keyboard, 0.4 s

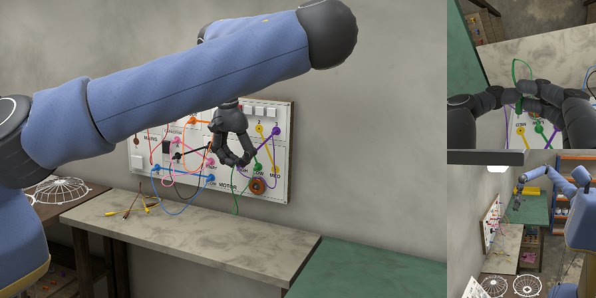R 32 423 1221, 12 99 10, -74 2 68, 0, tips 0 -13 158, 15 2 159, -15 11 160. Base. Camera 1526, 0 29 96, 100 1 0

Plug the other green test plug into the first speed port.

> a25 r60 w86 i2 q14 l2
